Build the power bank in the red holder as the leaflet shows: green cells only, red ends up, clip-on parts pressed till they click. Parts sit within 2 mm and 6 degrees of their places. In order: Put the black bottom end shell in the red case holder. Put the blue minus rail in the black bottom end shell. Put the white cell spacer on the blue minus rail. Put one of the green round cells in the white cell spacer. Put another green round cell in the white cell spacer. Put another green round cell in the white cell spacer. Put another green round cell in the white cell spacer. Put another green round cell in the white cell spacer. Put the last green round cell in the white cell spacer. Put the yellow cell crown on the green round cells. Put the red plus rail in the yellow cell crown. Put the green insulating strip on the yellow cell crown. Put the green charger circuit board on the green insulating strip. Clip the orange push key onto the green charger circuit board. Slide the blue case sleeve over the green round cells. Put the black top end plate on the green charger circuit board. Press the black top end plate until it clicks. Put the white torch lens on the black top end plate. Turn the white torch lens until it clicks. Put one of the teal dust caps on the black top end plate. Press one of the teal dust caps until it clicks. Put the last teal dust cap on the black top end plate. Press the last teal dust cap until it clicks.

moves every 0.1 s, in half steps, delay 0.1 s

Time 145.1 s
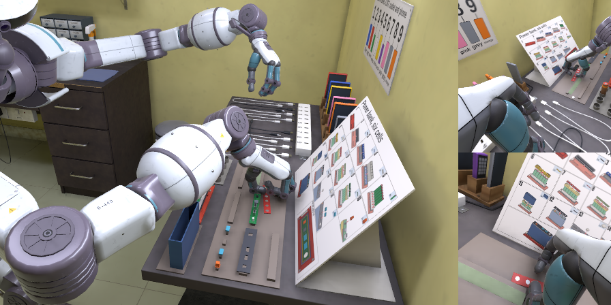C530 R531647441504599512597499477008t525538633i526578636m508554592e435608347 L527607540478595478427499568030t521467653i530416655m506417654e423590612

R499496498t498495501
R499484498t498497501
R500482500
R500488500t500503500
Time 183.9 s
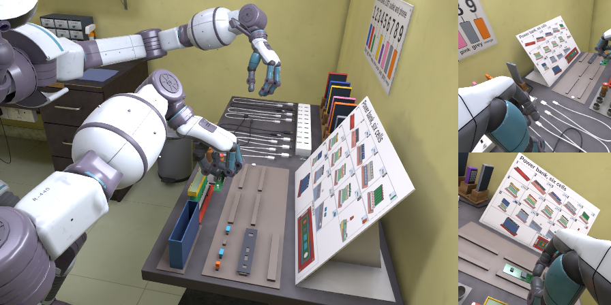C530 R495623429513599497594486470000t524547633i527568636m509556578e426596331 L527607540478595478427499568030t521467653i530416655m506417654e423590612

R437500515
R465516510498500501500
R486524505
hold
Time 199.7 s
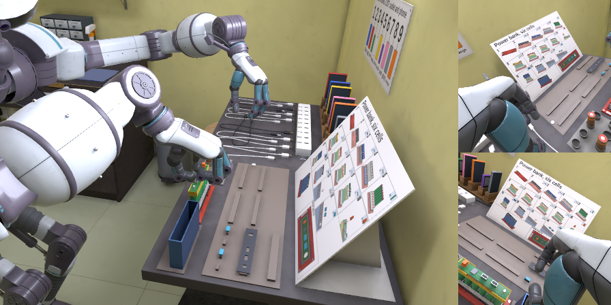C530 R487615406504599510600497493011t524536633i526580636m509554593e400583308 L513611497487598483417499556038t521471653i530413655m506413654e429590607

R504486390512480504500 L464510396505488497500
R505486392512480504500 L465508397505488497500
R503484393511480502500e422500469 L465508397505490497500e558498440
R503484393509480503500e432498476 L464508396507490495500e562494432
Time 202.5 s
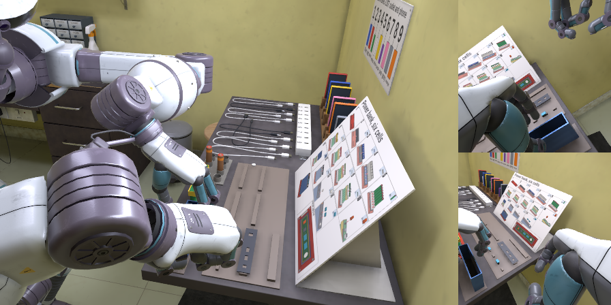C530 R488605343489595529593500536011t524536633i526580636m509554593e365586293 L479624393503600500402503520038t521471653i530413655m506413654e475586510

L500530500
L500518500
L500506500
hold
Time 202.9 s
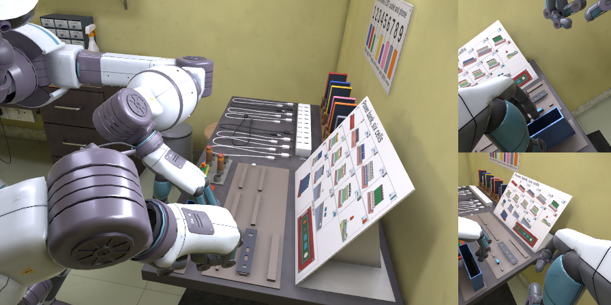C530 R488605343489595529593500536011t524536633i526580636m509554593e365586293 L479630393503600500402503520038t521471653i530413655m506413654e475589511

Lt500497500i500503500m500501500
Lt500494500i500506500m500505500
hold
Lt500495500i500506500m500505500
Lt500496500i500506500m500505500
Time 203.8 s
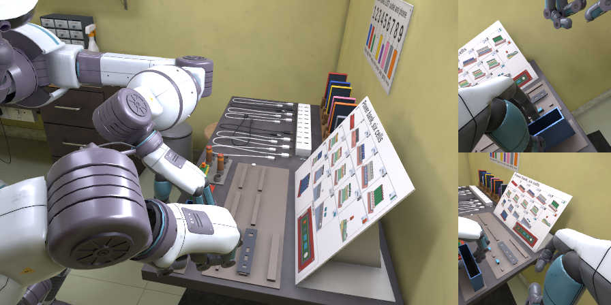C530 R488605343489595529593500536011t524536633i526580636m509554593e365586293 L479629393503600500402503520026t521467654i530421655m506422655e475589511

Lt503468489i499520493m500507496
Lt504470490
Lm500508497
Li500520493
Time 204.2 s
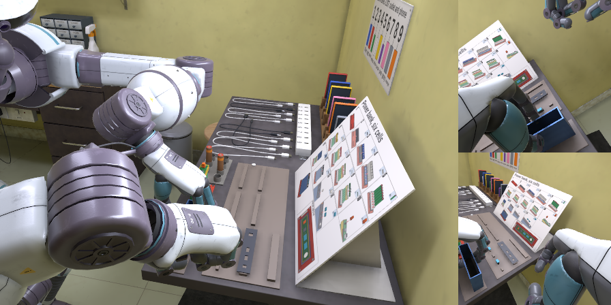C530 R488605343489595529593500536011t524536633i526580636m509554593e365586293 L479630393503600500402503520022t520464653i529422655m506421654e475589511

hold
hold
L500480500
L500458500
L500434500
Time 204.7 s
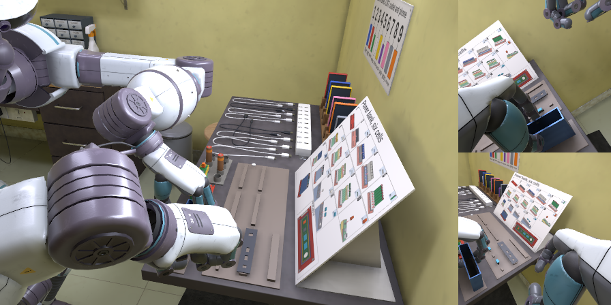C530 R488606343489595529593500536011t524536633i526580636m509554593e365586293 L479628393503600500402503520022t520464653i530422655m506421654e475588511

L500422500e499448496
L501414504e497414507
L502414513e495412513
L502416528e495436528
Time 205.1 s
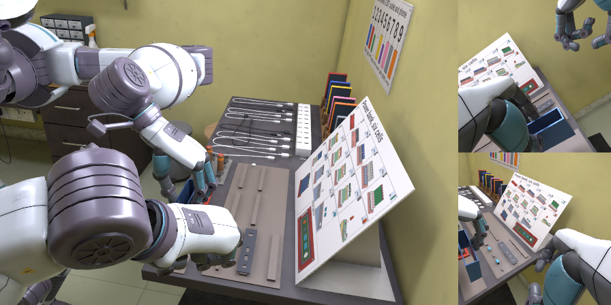C530 R488605343489595529593500536011t524536633i526580636m509554593e365586293 L480613393503600500402503520022t520464653i530423655m506421654e475577510

L504420541e490430538
Re500500500 L508426558500498500500e486422561
L510428571e484436572
L510432581500498500500e486464578
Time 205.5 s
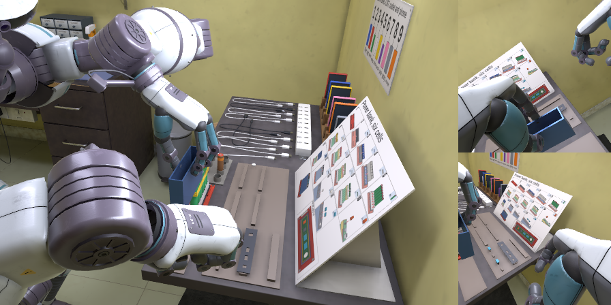C530 R489606343489595529593500536011t524536633i526580636m509554593e365586293 L481596401504600500402504519022t520464653i530423655m506421654e473561519

L512436584e486478578
L513442586501498502500e483480580
L512448584
L509492576500498500500
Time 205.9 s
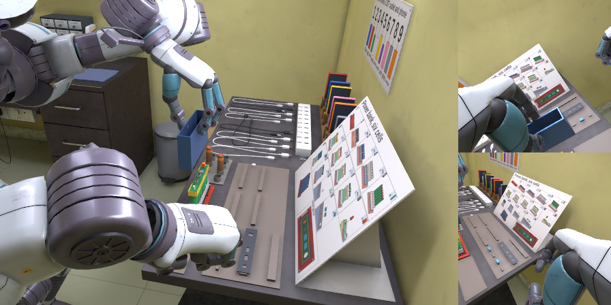C530 R488605343489595529593500536011t524536633i526580636m509554593e365586293 L483582419504600499402504518022t520464653i530423655m506421654e469555536

L509536562
L506576537
L502594513e503548525
L500598500e505548511
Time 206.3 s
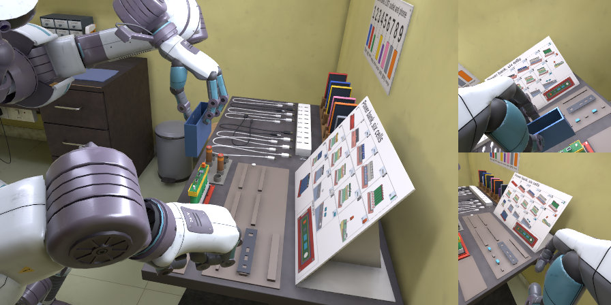C530 R488605343489595529593500536011t524536633i526580636m509554593e365586293 L484587432504600499402504517022t520464653i530423655m506421654e467560549

L499588498e505542507
R500498500 L500568500e503536505
L501546502e502524506
L500524500
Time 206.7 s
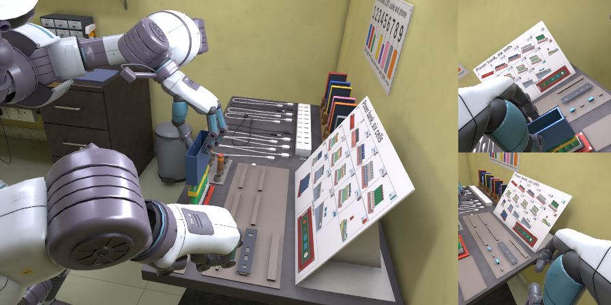C530 R488605343489595529593500536011t524536633i526580636m509554593e365586293 L484606432504600499402504517022t520464653i530423655m506421654e468569551

hold
hold
hold
L500500500500498503500
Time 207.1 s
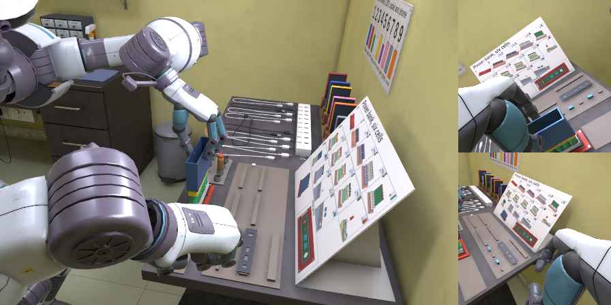C530 R488605343489595529593500536011t524536633i526580636m509554593e365586293 L484609432504600499402504517022t520464653i530423655m506421654e468571551

L500502500
L500502500501498502500
hold
hold
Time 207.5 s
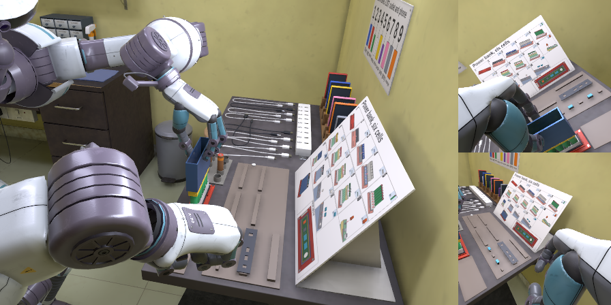C530 R489605343489595529593500536011t524536633i526580636m509554593e365586293 L484609432503600499401503516022t520464653i530423655m506421654e468571551

L501500502
L501502502
L501506502
L500508500
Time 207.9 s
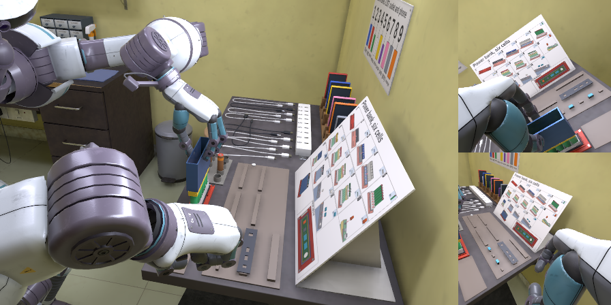C530 R488605343489595529593500536011t524536633i526580636m509554593e365586293 L484609432503600500401503516022t520464653i530423655m506421654e468571551

L500506500
hold
hold
L500516500
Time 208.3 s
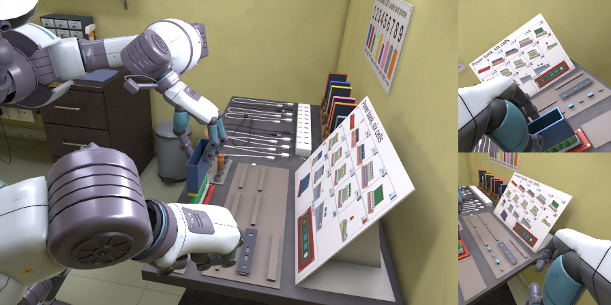C530 R488605343489595529593500536011t524536633i526580636m509554593e365586293 L484611432503600500401503516022t520464653i530423655m506421654e468572551

L500530500
L500538500t505472491
L500536500
L500534500e500514507
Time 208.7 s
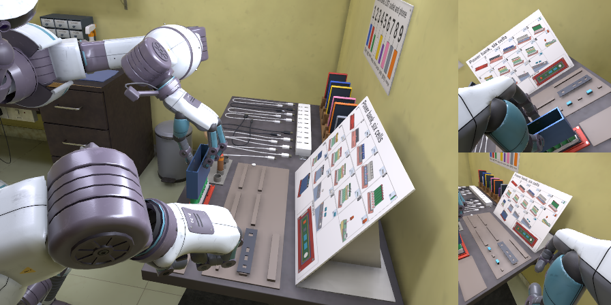C530 R488605343489595529593500536011t524536633i526580636m509554593e365586293 L484616432503600500401503516022t521464653i530423655m506421654e469575551

L500530500499500498500
L500518500
hold
hold
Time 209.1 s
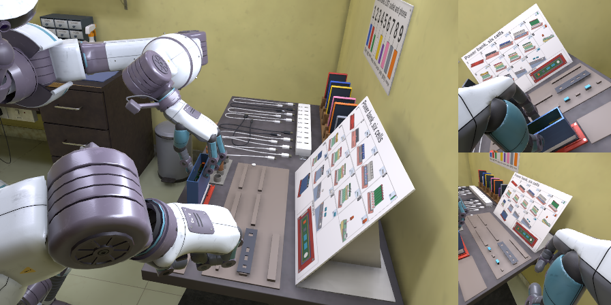C530 R488605343489595529593500536011t524536633i526580636m509554593e365586293 L484622432503600499401503516022t521464653i530422655m506421654e469578551

hold
hold
L500500503498502501500
hold
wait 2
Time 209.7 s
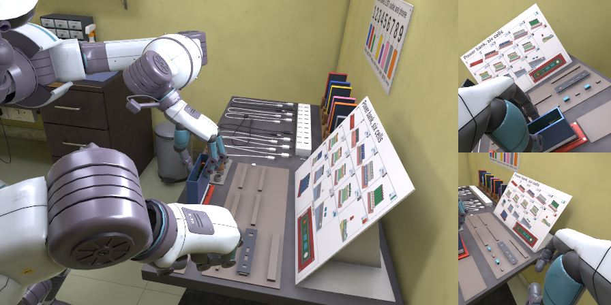C530 R488605343489595529593500536011t524536633i526580636m509554593e365586293 L484622432503600498401503516022t521464653i530422655m506421654e468578553

hold
hold
L500504500
L500508500
L500508500
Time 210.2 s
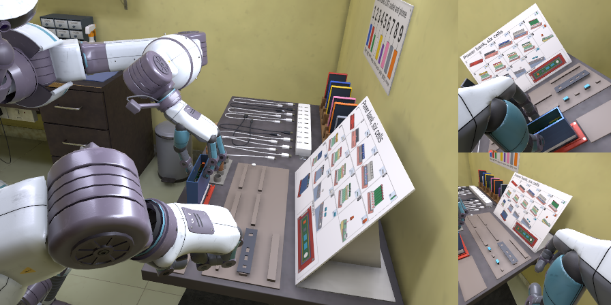C530 R488605343489595529593500536011t524536633i526580636m509554593e365586293 L484622432503600498401503517022t521464653i530422655m506421654e468579552

hold
hold
hold
L500506500
L500512500
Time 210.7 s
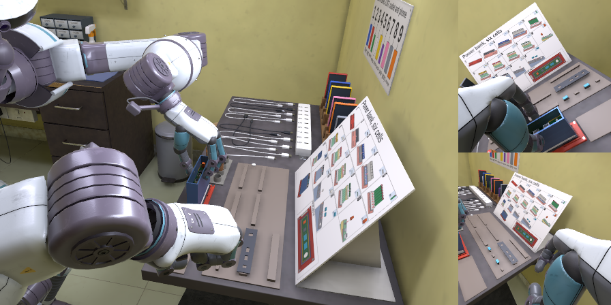C530 R488605343489595529593500536011t524536633i526580636m509554593e365586293 L484623432503600498401503517022t521464653i530422655m506421654e468579552

L500516500
L501514502
hold
L500502500
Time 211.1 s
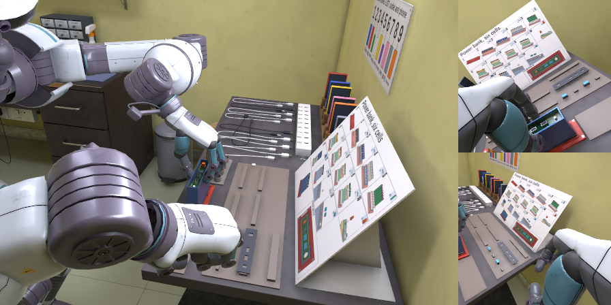C530 R488605343489595529593500536011t524536633i526580636m509554593e365586293 L484626432503600498401503517022t521464653i530422655m506421654e468581553

hold
hold
L500504500
L500510500
L500512500
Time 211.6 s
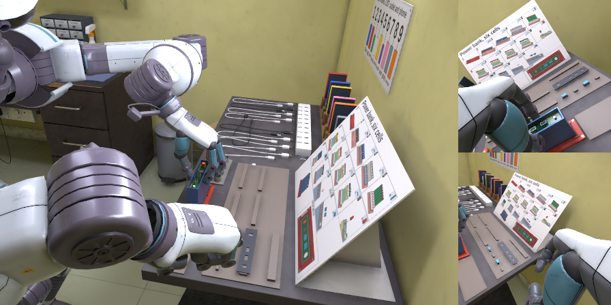C530 R488605343489595529593500536011t524536633i526580636m509554593e365586293 L484626432503600498401503517022t521464653i530422655m506421654e468581553

L500518500
L501522502
L501524502
L501526502t503472490
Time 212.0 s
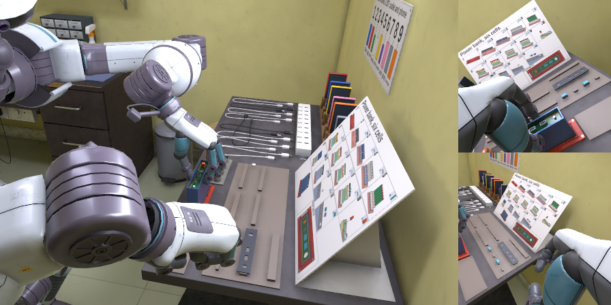C530 R488605343489595529593500536011t524536633i526580636m509554593e365586293 L484627432503600498401504517021t521464653i530422655m506421654e468582553

L501524502
L501518502e500498503
L501510502
L501504502
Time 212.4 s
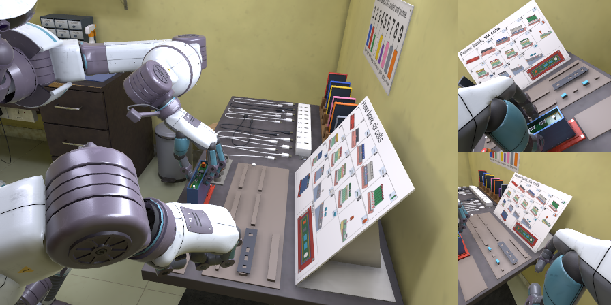C530 R488605343489595529593500536011t524536633i526580636m509554593e365586293 L484627432503600498401504517021t521463653i530422655m506421654e468582553

L501500502
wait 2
Lt503478494i499515495m500506498
L501500502t501493498i500505498m500502499
Lt500501500i500499500m500499500
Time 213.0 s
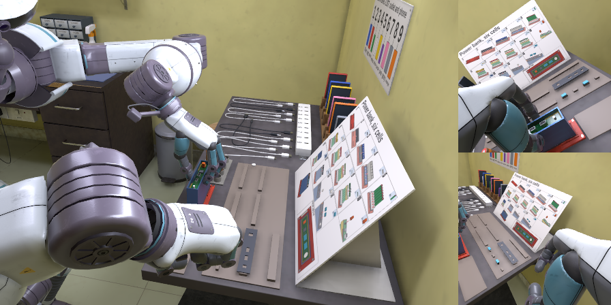C530 R488605343489595529593500536011t524536633i526580636m509554593e365586293 L484627432503600498401503517022t521464653i530422655m506421654e468581553

hold
Li500499500m500499500
Lt500500499m500499500
Lt500502500i500497500m500497500
Lt500503500i500497500
hold
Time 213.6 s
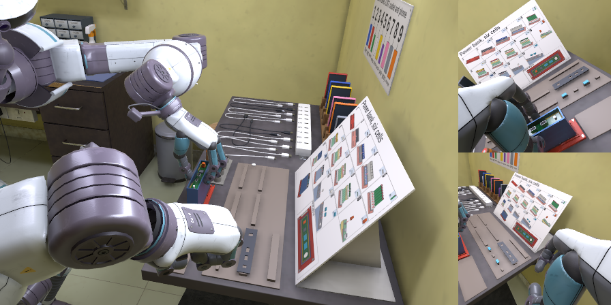C530 R488605343489595529593500536011t524536633i526580636m509554593e365586293 L484627432503600498401503516028t521467653i531420655m506418654e468581553

Lt500501500i500498500
hold
Lm500499500
Li499499500
R502502503t500499500i500502499 L500496500
R510512518497506500500t500497500i500503499 L500478500
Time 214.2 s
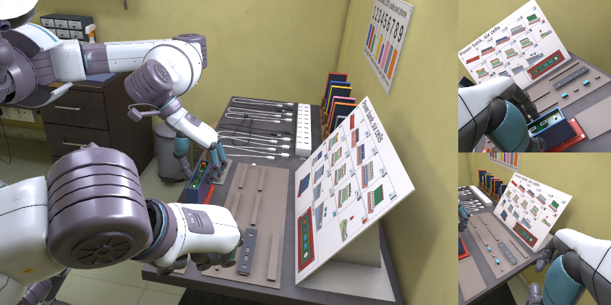C530 R488605343489595529593500536012t524536633i526580636m509554593e365586293 L484627432503600498401503517033t521469653i530416655m506416654e468581553

R518524536494514499500i500503500 L502460506i500501500m500501501
R529540560492524499500 L512452531498504501500t501498500i500502499m501500500
R539550577489530498500 L524456559497510502500t501493499i500506499m500502499e469484575
R544554588489534498500 L535470585493514505500t500499501i500501500m500501500e452496606
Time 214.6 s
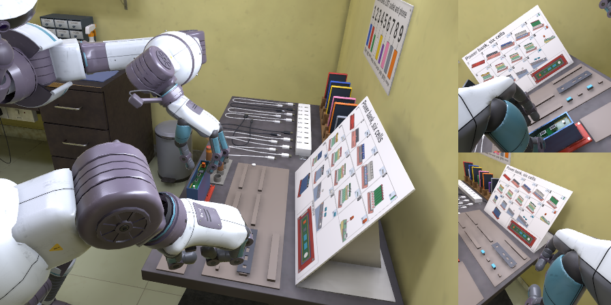C530 R493612352492596526597501524016t524533633i526584635m509554593e368587294 L486619436502600498402503519031t521468653i530417654m506416654e467578555

R547556592489534498500 L542482600492514506500t500497500i500501500m500502500e440508620
R548558591486534498500 L544492606492516506500t500502501i500497501m500499501e431518621
R548558591486534498500 L543490604493516505500t500502500m500499500e428518611
R547560589488536496500 L543492604493516505500e426514600
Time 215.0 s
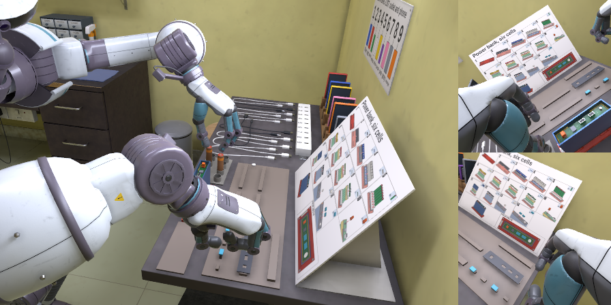C530 R504624370498598519600502499016t524533633i526584635m509554593e380588298 L494615457498600493404501529028t522466653i530418655m506417655e455579579

R548558586488534496500 L543492604492516506500e425514591
R537554571489528498500 L543492604492516506500e427512580
R528548551491522497500 L543492604492516506500e430512571
R515544529493512497500 L544488601491516504500e433504561
